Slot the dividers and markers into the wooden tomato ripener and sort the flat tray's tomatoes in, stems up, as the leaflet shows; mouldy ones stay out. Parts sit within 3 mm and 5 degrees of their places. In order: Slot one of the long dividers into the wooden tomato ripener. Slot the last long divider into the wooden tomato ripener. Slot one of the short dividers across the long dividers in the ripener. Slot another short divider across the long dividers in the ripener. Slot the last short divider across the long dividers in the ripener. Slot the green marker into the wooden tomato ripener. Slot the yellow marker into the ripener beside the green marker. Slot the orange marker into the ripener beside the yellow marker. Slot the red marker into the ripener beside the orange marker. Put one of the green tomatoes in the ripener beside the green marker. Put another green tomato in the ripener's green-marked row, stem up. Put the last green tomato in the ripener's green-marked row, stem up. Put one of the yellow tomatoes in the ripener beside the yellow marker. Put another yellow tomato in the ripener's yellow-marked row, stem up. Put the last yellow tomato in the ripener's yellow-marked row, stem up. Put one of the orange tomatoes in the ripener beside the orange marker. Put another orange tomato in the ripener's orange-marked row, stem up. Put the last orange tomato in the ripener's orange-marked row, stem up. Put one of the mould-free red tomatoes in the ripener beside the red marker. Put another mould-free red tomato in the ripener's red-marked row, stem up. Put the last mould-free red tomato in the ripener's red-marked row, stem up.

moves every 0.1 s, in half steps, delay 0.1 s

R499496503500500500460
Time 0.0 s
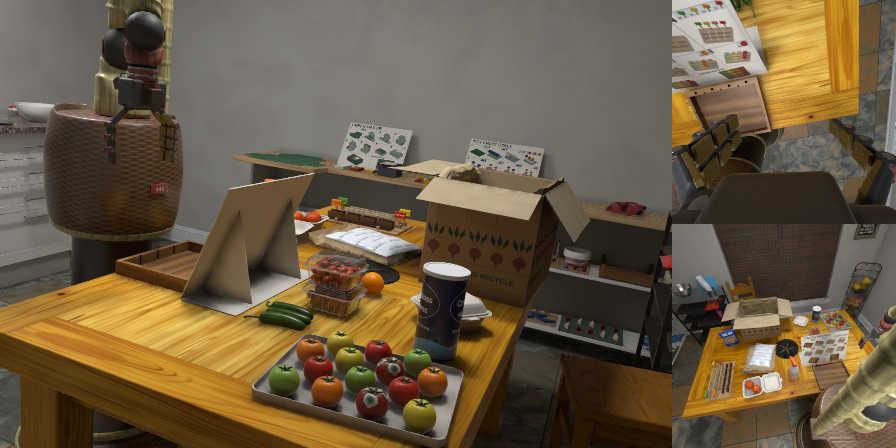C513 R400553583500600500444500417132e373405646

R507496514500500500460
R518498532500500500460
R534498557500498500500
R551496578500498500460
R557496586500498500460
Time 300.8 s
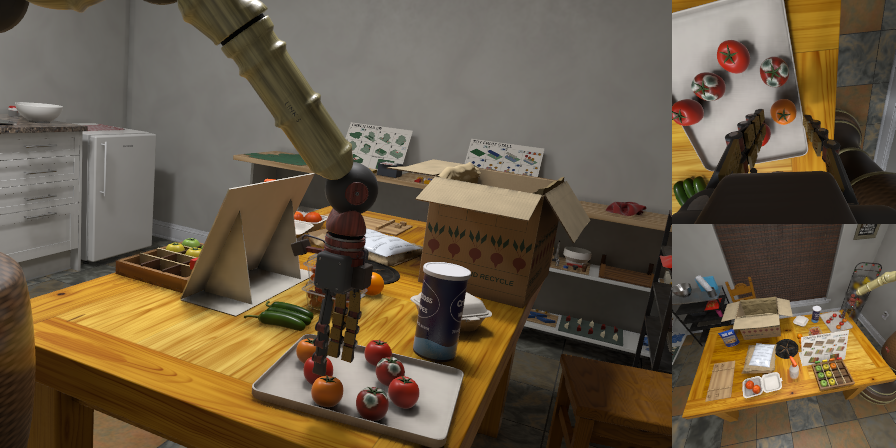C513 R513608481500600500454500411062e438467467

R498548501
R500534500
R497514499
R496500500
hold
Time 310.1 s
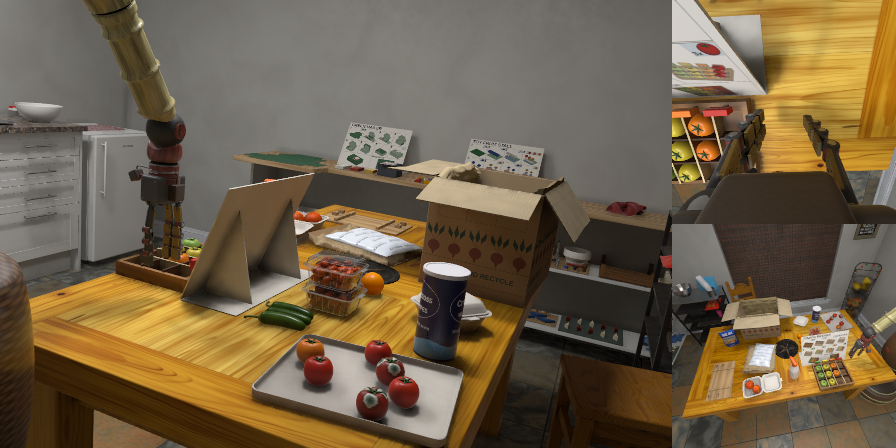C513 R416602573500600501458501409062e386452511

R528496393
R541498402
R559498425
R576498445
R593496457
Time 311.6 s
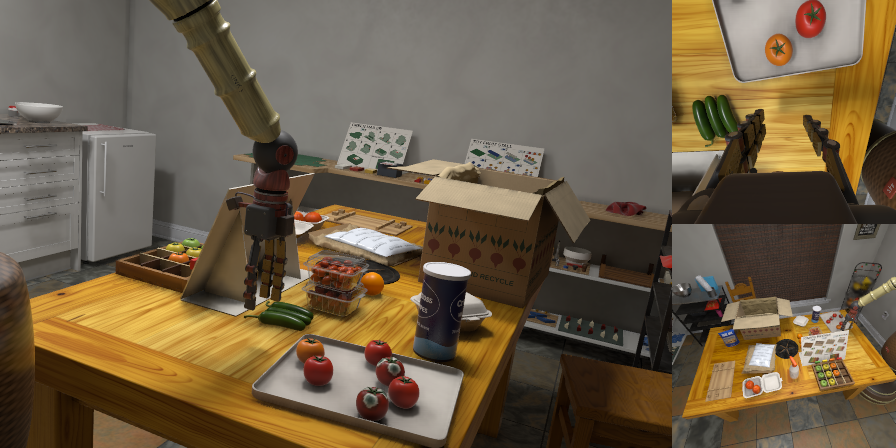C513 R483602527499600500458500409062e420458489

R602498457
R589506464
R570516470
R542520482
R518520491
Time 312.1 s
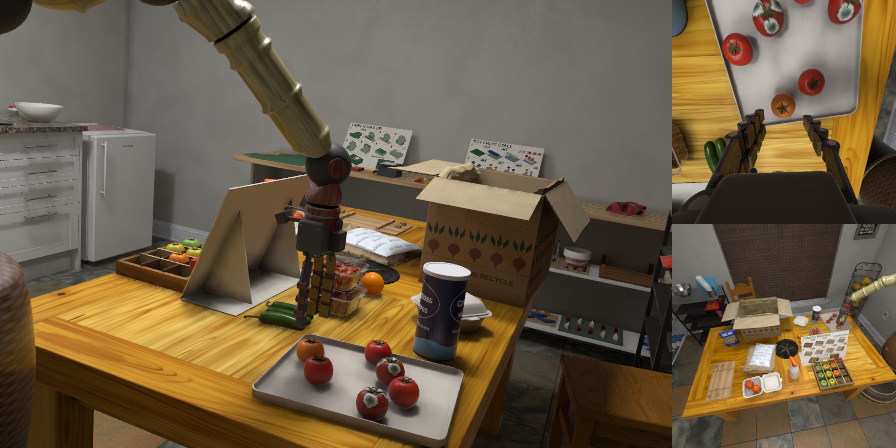C513 R504606518499600500458499409062e432467486

R502510499
hold
hold
R498498501
R498500501
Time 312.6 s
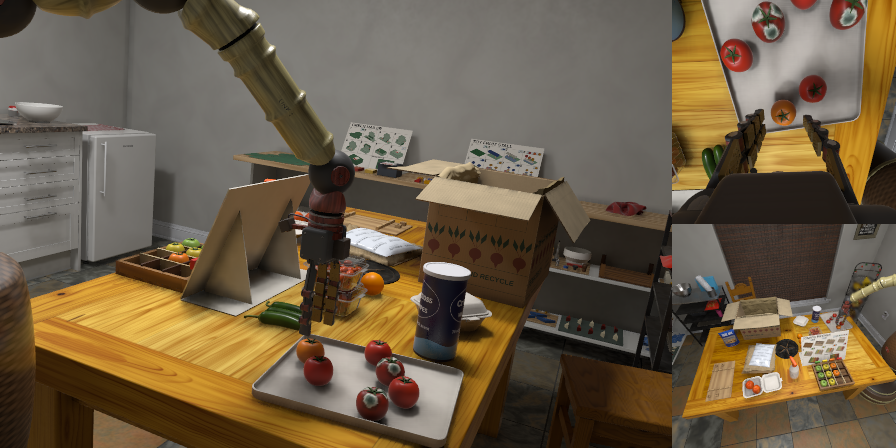C513 R505607518500600500458500409062e433468486

R498510501
R496522502
R496534502
R496538502
R496530500
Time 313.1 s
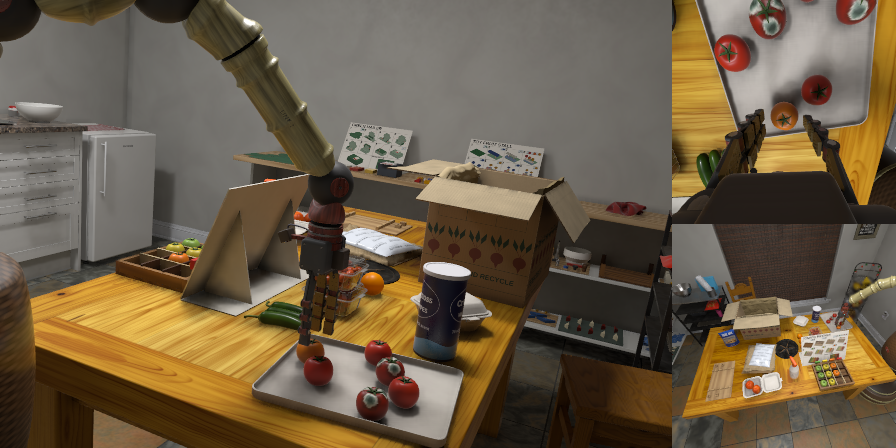C513 R505615518500600500458500409062e436472487

R497518499
R498504501
hold
R497496499500500500481
R497496499
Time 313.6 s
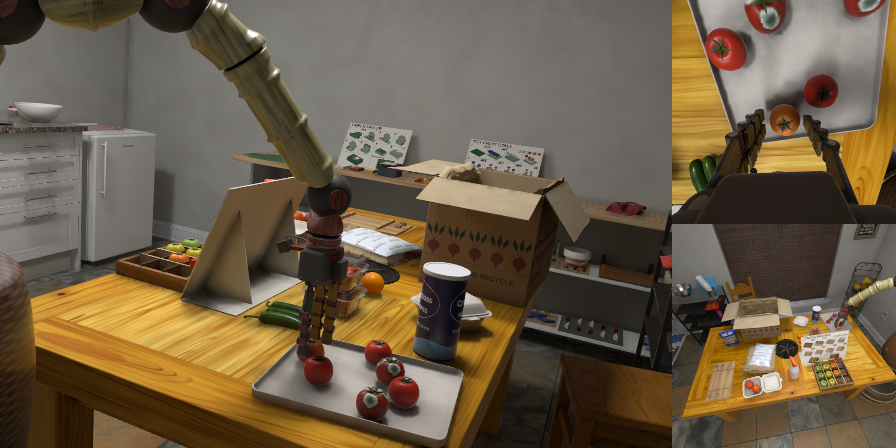C513 R505618518500600500458500409062e437474488

hold
hold
hold
hold
hold
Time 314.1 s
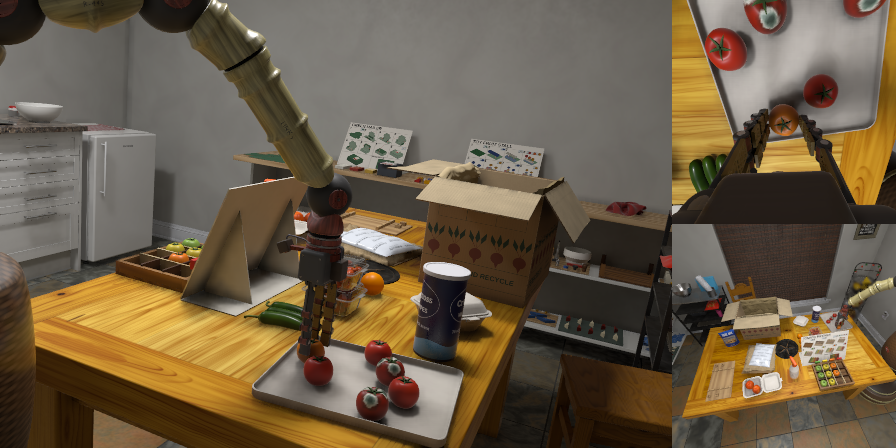C513 R505618518500600500458500409048e437474488

hold
hold
hold
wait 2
R495496503
hold
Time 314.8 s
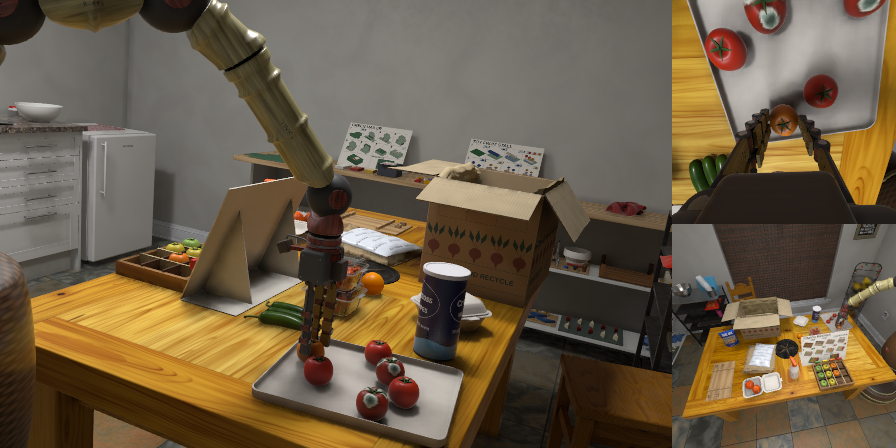C513 R505618518500600500458500409046e436474488

hold
hold
R497476499
R497452499
R495422503
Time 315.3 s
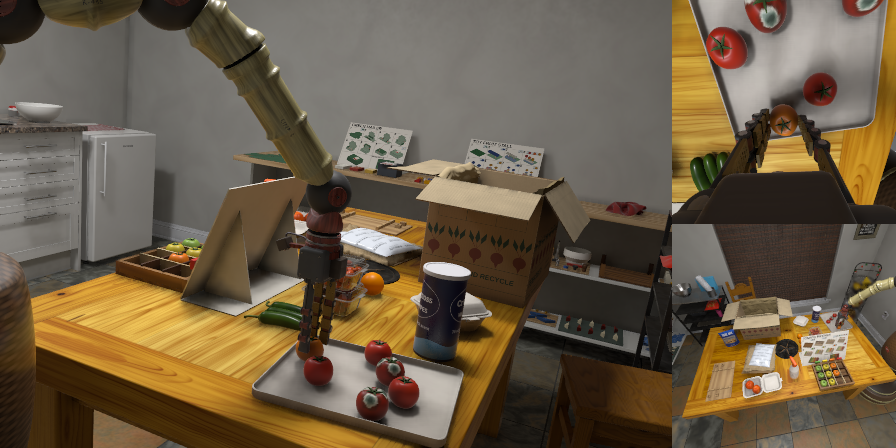C513 R505613518500600500458500409046e435471487

R484408503
R459412516
R433432526
R408460536
R396482542
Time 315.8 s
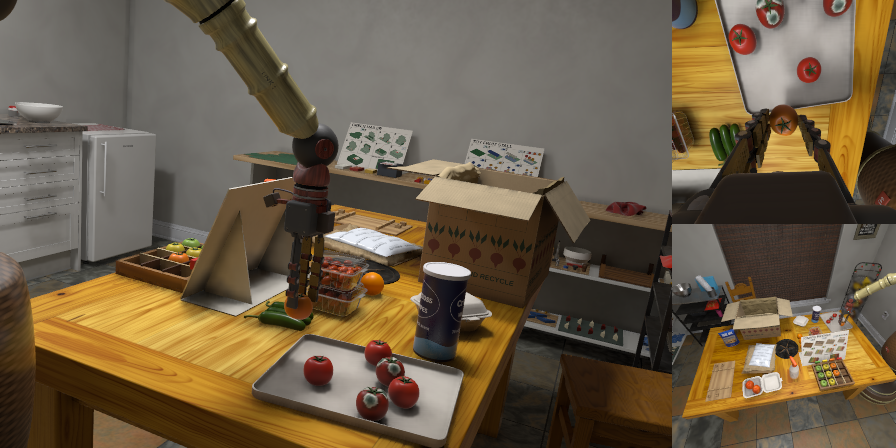C513 R492595524501600500458500409046e421457487

R389496543
R391498542
R391498542
R389496543
R390496544
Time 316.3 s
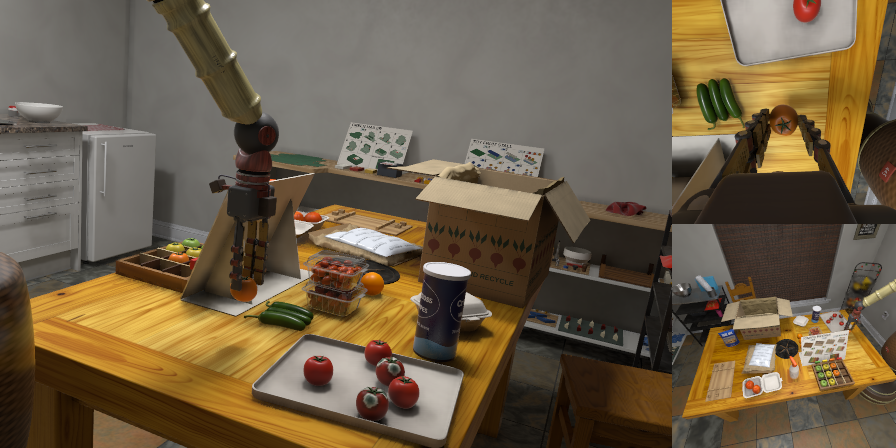C513 R463595535501600499458500409046e406449491

R392496543
R392496543
R393498545
R399498553
R409498564
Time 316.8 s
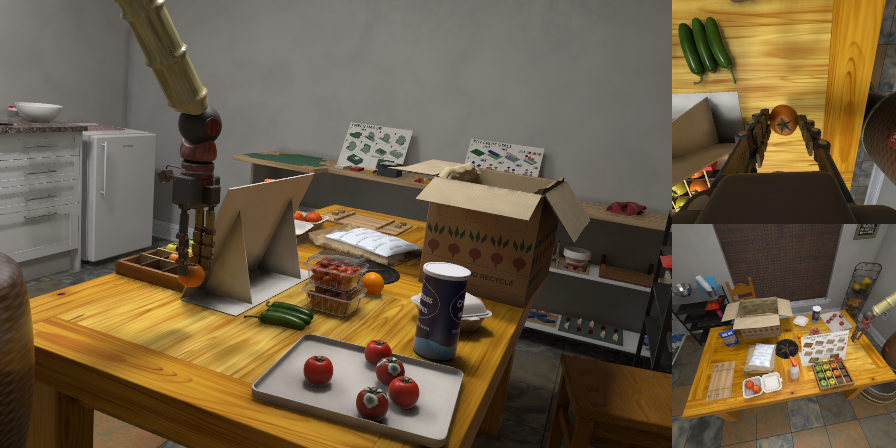C513 R435595548501600499458500409046e392446496

R423498580
R434498594
R445496602
R452496603
R458496607
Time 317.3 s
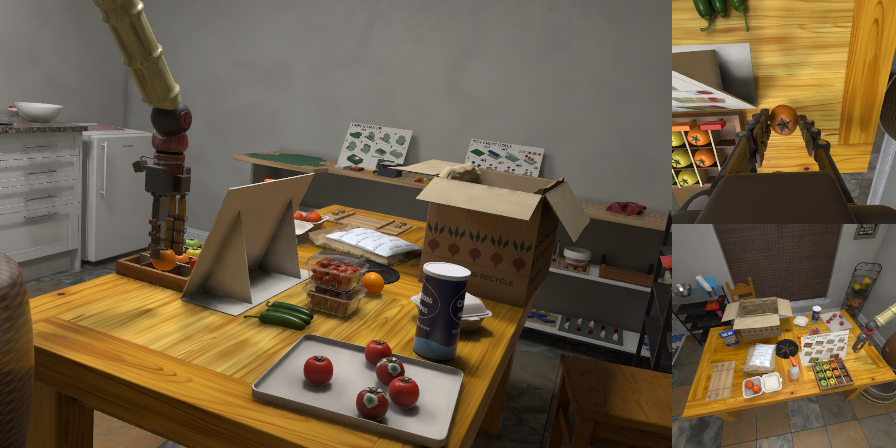C513 R418595573500600499458499409046e385450509

R461496608
R464498609502500499500
R467498611
R469498611
R468496609
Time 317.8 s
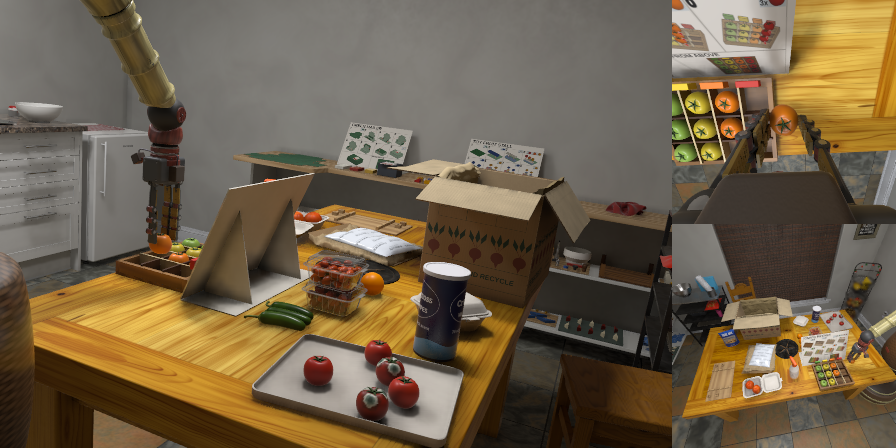C513 R408595603501600498458499409046e381460526

R468496609
R468496609
R467500607
R468506600
R477526576
